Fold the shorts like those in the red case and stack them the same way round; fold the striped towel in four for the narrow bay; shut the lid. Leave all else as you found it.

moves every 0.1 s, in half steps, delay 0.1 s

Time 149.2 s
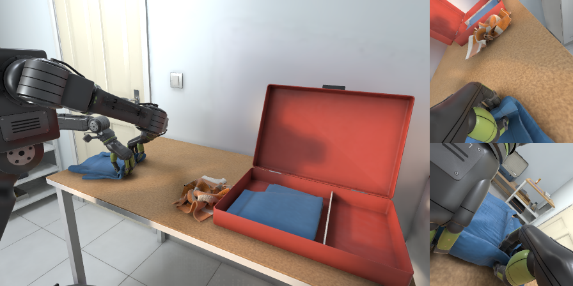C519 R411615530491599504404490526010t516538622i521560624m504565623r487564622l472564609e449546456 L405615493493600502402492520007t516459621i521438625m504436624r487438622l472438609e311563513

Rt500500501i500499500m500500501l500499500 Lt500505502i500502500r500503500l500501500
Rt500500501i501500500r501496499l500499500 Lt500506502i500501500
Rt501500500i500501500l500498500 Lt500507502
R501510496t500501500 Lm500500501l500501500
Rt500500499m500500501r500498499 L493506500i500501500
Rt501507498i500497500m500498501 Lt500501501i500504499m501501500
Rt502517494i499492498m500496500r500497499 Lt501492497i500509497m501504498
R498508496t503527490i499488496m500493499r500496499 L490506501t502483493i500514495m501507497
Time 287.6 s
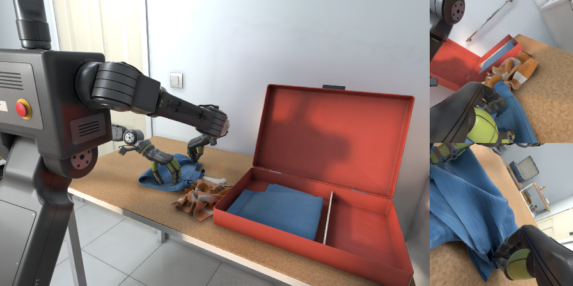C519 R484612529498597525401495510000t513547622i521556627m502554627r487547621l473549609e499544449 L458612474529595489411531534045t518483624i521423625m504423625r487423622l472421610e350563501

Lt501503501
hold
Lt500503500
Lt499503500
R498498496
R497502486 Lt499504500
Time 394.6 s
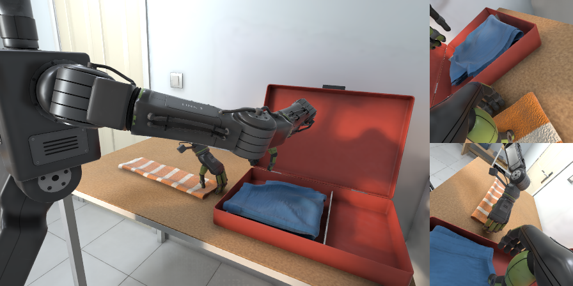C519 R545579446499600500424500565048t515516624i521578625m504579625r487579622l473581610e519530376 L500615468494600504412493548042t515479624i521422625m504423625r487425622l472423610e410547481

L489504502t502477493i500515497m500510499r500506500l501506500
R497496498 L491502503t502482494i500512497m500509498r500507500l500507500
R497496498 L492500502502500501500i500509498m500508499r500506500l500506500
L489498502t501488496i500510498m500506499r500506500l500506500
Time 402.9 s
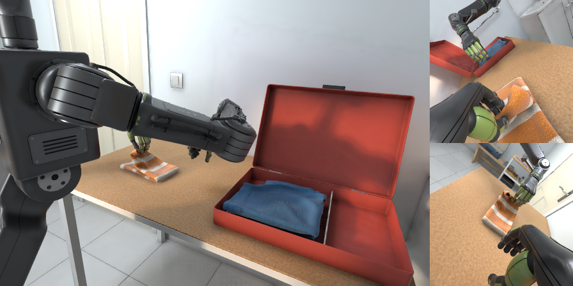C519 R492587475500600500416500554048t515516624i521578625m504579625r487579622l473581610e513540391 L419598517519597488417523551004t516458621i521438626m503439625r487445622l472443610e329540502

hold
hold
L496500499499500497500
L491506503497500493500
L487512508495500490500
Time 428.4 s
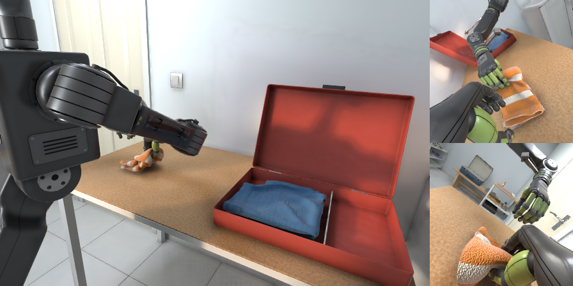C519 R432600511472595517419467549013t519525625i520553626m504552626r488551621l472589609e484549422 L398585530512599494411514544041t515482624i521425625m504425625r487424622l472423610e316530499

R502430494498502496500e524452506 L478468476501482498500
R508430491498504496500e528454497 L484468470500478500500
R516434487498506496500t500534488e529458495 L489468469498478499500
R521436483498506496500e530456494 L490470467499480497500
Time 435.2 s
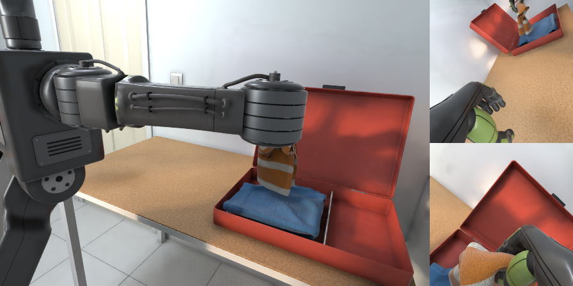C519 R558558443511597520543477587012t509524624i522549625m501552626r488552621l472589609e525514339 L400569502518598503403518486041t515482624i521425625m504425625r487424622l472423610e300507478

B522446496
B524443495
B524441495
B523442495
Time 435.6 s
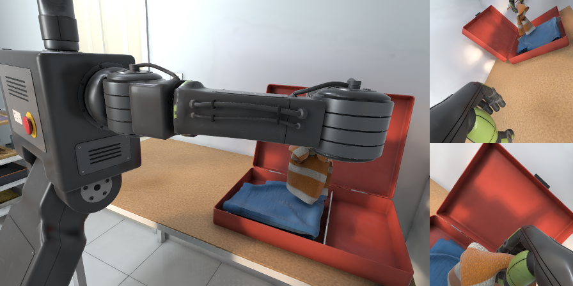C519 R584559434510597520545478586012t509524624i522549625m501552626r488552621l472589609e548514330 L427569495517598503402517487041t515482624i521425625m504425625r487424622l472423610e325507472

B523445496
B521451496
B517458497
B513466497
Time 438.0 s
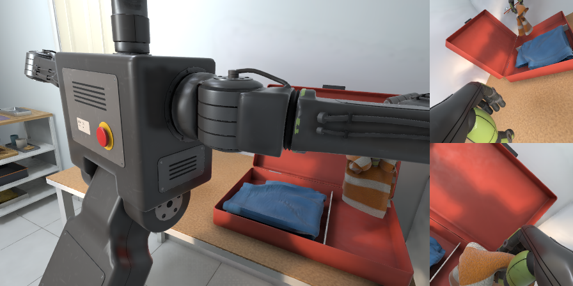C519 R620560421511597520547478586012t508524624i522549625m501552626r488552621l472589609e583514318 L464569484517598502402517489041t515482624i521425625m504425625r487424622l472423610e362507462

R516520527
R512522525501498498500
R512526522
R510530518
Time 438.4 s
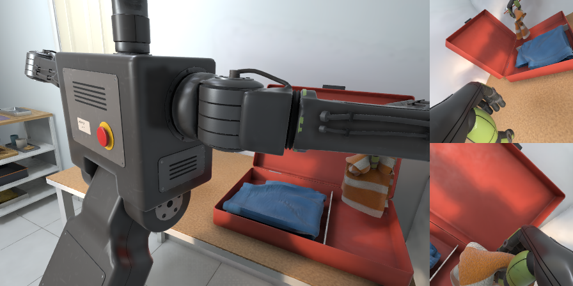C519 R624565427511597520545478586012t508524624i522549625m501552626r488552621l472589609e585515325 L465569484517598502402517489041t515482624i521425625m504425625r487424622l472423610e362507462

R508530517
R507532514
R505534510
R502536504
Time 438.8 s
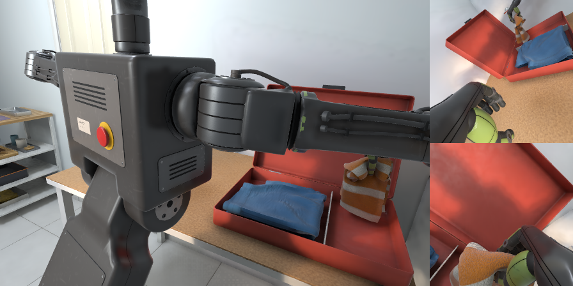C519 R626572431511597520545477586012t508524624i522549625m501552626r488552621l472589609e586518330 L465569484517598502402517489041t515482624i521425625m504425625r487424622l472423610e362507462

R497534493
R490530482
R489526473
R486524470503500499500
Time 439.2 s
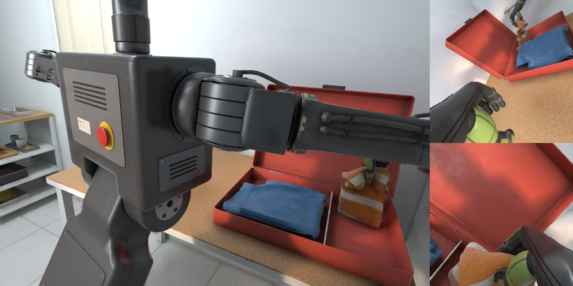C519 R626580430511597520545477586012t508524624i522549625m501552626r488552621l472589609e586521330 L465569484517598502402517489041t515482624i521425625m504425625r487424622l472423610e362507462

R483520467
R481516466503500499500
R483516467504500498500
R481518466504500498500
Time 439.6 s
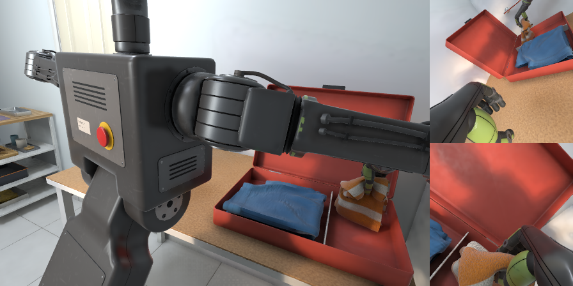C519 R623585424512597522545476586012t508524624i522549625m501552626r488552621l472589609e584523324 L464569484517598502402517489041t515482624i521425625m504425625r487424622l472423610e362507462

R481518466506500499500
R483516467506502499500
R486514474
R489510483503500499500
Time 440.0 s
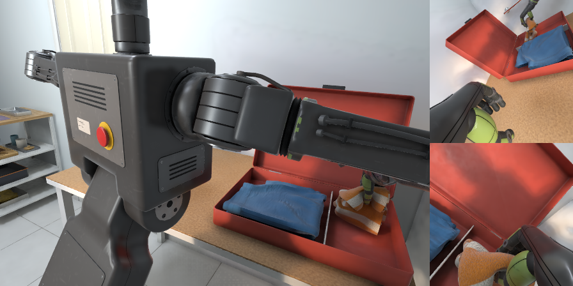C519 R619590417513596525545472585012t508524624i522549625m501552626r488552621l472589609e582524316 L465569484517598502402517489041t515482624i521425625m504425625r487424622l472423610e362507462

R494504491
hold
hold
hold
hold
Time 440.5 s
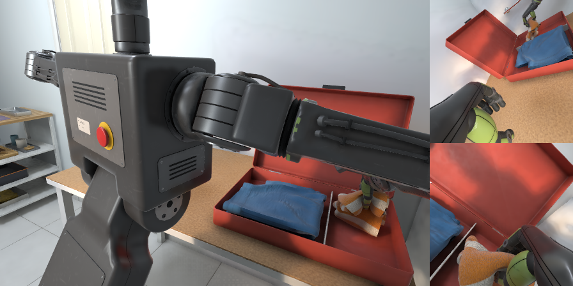C519 R618591415513596526544471585012t508524624i522549625m501552626r488552621l472589609e581525314 L465569484517598502402517489041t515482624i521425625m504425625r487424622l472423610e362507463

hold
R502486501 L502498497501502496500
R505472503e503482502 L507498493500506493500
R506454509498500499500 L513500492500510488500
R507444512497500501500 L516500487500512486500
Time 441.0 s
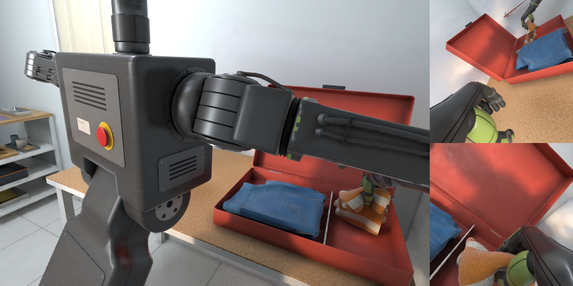C519 R619588415513596526544471585012t508524624i522549625m501552626r488552621l472589609e581523315 L466569483521598502403521492041t515482624i521425625m504425625r487424622l472423610e362507463

R507442514497500501500 L516500487501512484500
R509442515497500501500 L518500488501514484500
R512440518497500501500 L518500488501514484500
R511442519497502501500 L518500488500512486500
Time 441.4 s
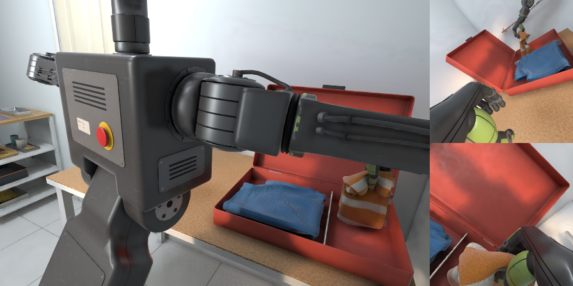C519 R621576419512596523544473586012t508524624i522549625m501552626r488552621l472589609e582519316 L471569480532595499405532501041t515482624i521425625m504425625r487424622l472423610e363509464

R513444520497502501500 L518500488499510487500
R514446523497500501500 L517500489499510487500
R514446526497500501500 L514498490500510488500
R515448524499502502500 L514498490500510488500
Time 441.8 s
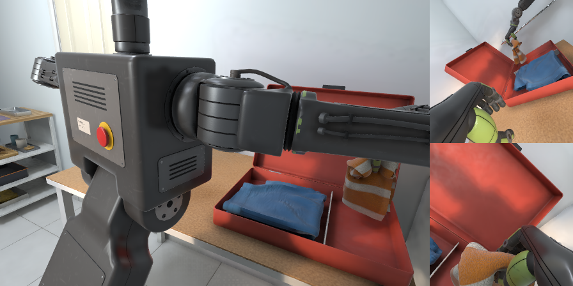C519 R624564424512597521545476586012t508524624i522549625m501552626r488552621l472589609e584516321 L475569478541591496409541508041t515482624i521425625m504425625r487424622l472423610e364512466

R511456519499502502500 L513500492499508490500
R507470514497500501500 L509498494500506493500
R503482507 L503498495
hold
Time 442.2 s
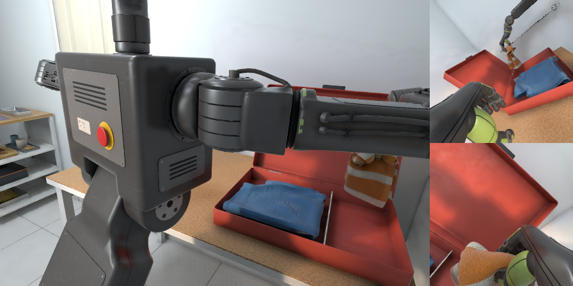C519 R626556428511597520545477586012t508524624i522549625m501552626r488552621l472589609e585514326 L478569477547588493413547513041t515482624i521425625m504425625r487424622l472423610e366514467

hold
hold
hold
hold
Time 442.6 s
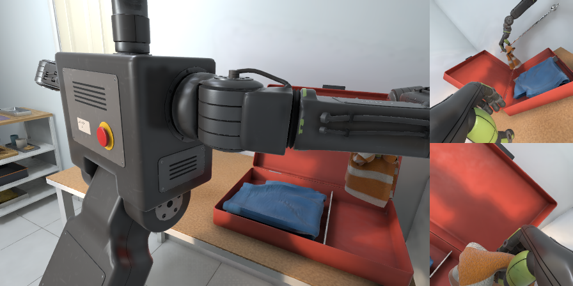C519 R626556428511597520545477586012t508524624i522549625m501552626r488552621l472589609e585514326 L478569476547588493413547513041t515482624i521425625m504425625r487424622l472423610e366514467

hold
hold
L497500498
hold
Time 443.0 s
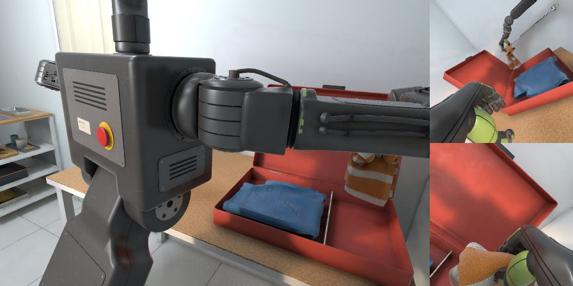C519 R626556428511597520545477586012t508524624i522549625m501552626r488552621l472589609e585514326 L478569477546588493413547513041t515482624i521425625m504425625r487424622l472423610e366514467

L498498499
hold
hold
hold
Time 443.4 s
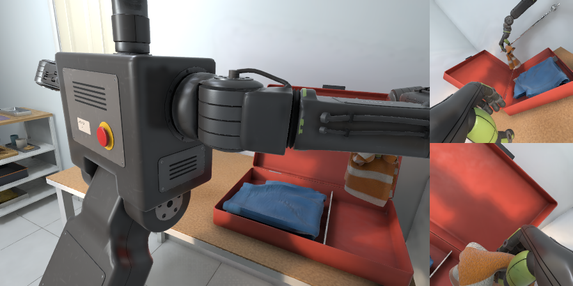C519 R626556428511597520545477586012t508524624i522549625m501552626r488552621l472589609e585514326 L478569477546588493413547513041t515482624i521425625m504425625r487424622l472423610e366514467

R502500504503500499500
R506504509507500497500
R509510515510502495500
R510512518513502494500
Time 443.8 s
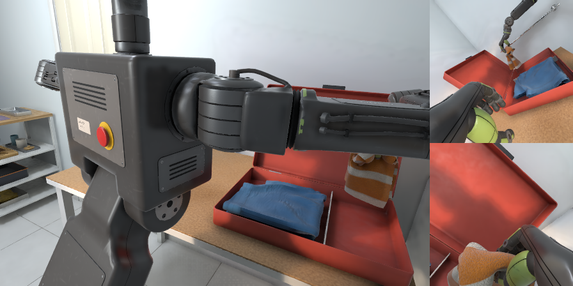C519 R627557430512597523544474586012t508524624i522549625m501552626r488552621l472589609e585514327 L478569477547588493413547513041t515482624i521425625m504425625r487424622l472423610e366514467

R510516518514500493500
R511516517514500493500
R510520514513500494500e499510504
R508522513513500494500e502510511
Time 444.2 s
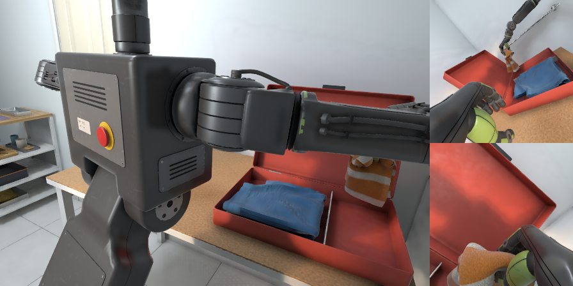C519 R630561434517593532543464583012t509524624i522550625m501553627r488553622l472589609e585517328 L478569477547588493413547513041t515482624i521425625m504425625r487424622l472423610e366514467

R508526513512500493500
R507526512512500493500
R506520506510502495500
R503516502508502495500i496482492
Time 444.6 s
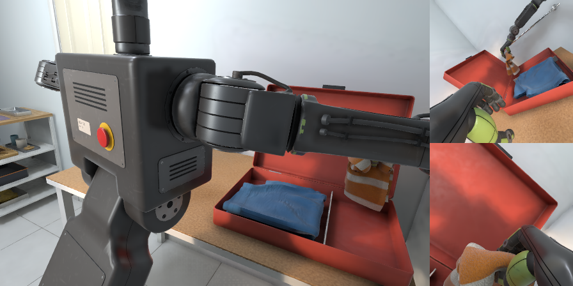C519 R632567438521589540541455579012t509525624i523550625m501553627r488553622l472589609e586521330 L478569477547588493413547513041t515482624i521425625m504425625r487424622l472423610e366515467

R500508500m504487494
hold
Ri496482491
R498496499m502486493
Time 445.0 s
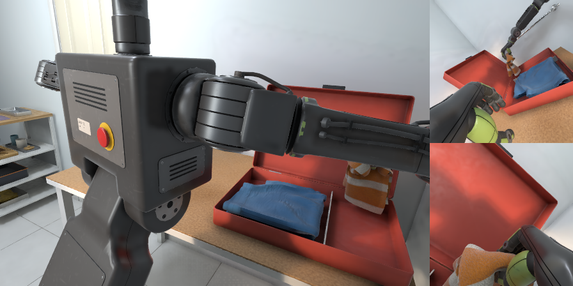C519 R633569438522588541541453578012t509525624i523549625m503554628r488553622l472589609e585523330 L478569477547588493413547513041t515482624i521425625m504425625r487424622l472423610e366514467

hold
hold
Rt508536487
R501496498
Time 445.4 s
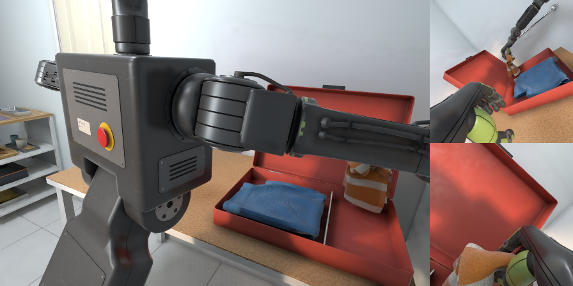C519 R633569438522588541541453578012t510525624i522550625m508554628r488553622l472589609e585523330 L478569477546588493413547513041t515482624i521425625m504425625r487424622l472423610e366514467

hold
hold
hold
hold
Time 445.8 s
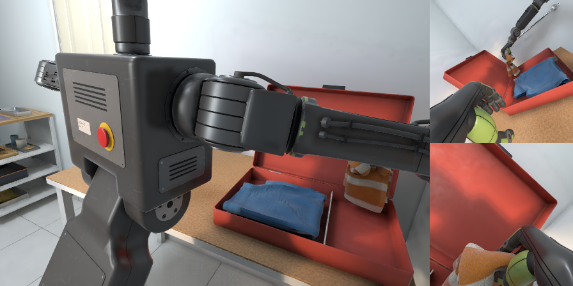C519 R633569438522588541541453578012t510525624i522550625m508553628r488553622l472589609e585523330 L478569477546588493413547513041t515482624i521425625m504425625r487424622l472423610e366515467

hold
hold
hold
hold
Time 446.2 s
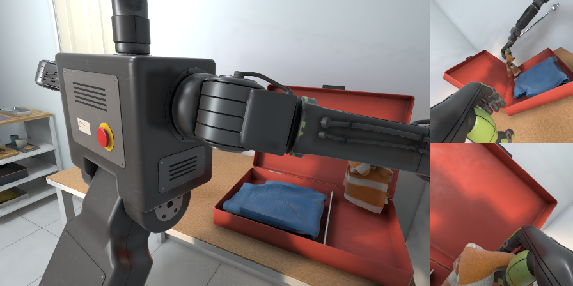C519 R633569438522588541541453578012t510525624i522550625m508553628r488553622l472589609e585523330 L478569477547588493413547513041t515482624i521425625m504425625r487424622l472423610e366515467

hold
R496502495
R494508491
R490514486
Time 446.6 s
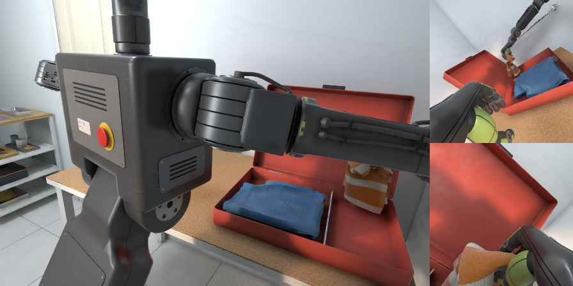C519 R633570437522588541541453578012t510525624i522550625m508553628r488553622l472589609e585523330 L478569477547588493413547513041t515482624i521425625m504425625r487424622l472423610e366515467

R486516481
R485514476499500502500
R484510473
R484508473499500502500
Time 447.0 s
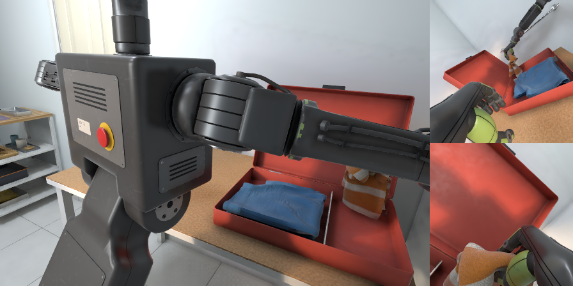C519 R630573433522589541541454578012t510525624i522549625m508553628r488553622l472589609e584526326 L478569477547588493413547513041t515482624i521425625m504425625r487424622l472423610e366515467

R484508473497500501500
R484506473496500502500
R484508473495498504500
R484508473495498504500
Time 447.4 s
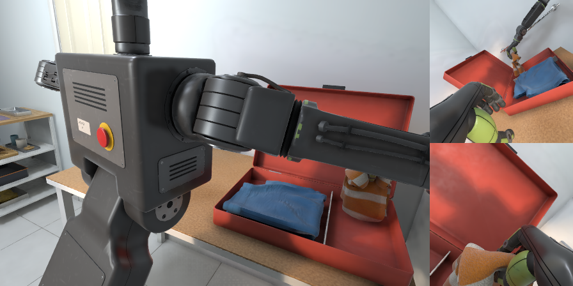C519 R627575428520590539542456580012t510524624i522549625m508553628r488553622l472589609e583526321 L478569477547588493413547513041t515482624i521425625m504425625r487424622l472423610e366515467

R484508473495500504500
R483512475493500503500
R485514476493500503500
R486516477493500503500
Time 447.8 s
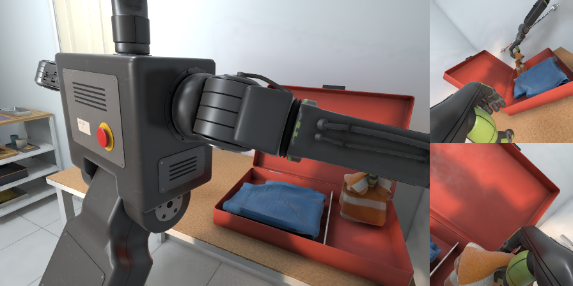C519 R623578422518592535542461582012t510524625i522549625m508553627r488553622l472589609e582524317 L478569477547588493413547513041t515482624i521425625m504425625r487424622l472423610e366515467

R488516478493500503500
R489514483493500503500
R493510488
R495504492
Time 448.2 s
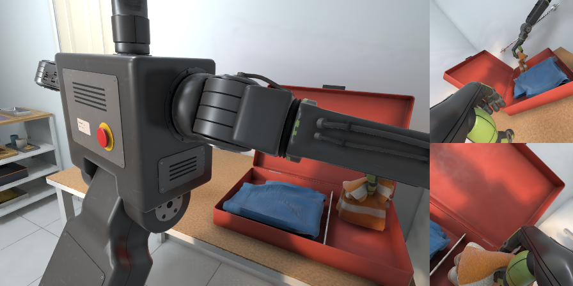C519 R621582418516594531543465583012t510524625i522549625m508553627r488553622l472589609e581524314 L478569477546588493413547513041t515482624i521425625m504425625r487424622l472423610e366515467

R498498496499500502500
hold
hold
hold
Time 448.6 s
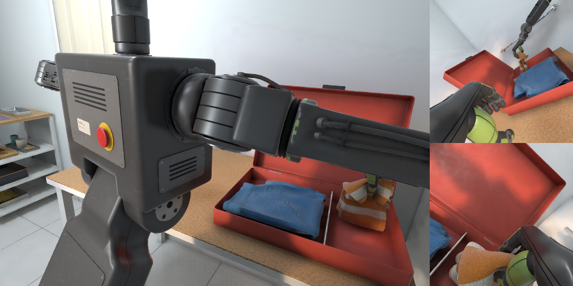C519 R621582417516594530543466583012t510524625i522549625m508553627r488553621l472589609e581524314 L478569477546588493413547513041t515482624i521425625m504425625r487424622l472423610e366515467

R498498499
hold
hold
hold
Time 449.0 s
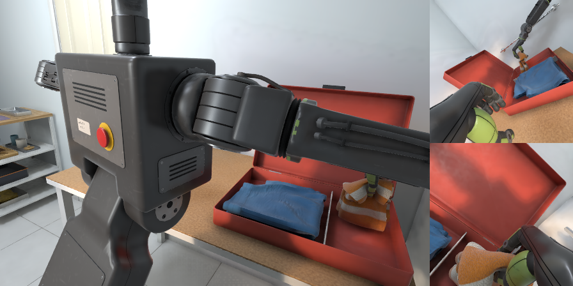C519 R621582418516594530543466583012t510524625i522549625m508553627r488553621l472589609e581524314 L478569477546588493413547513041t515482624i521425625m504425625r487424622l472423610e366515467

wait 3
R496504495
R493512488497502501500
R490518482496502502500
R488524478496500502500
R486528477494500501500
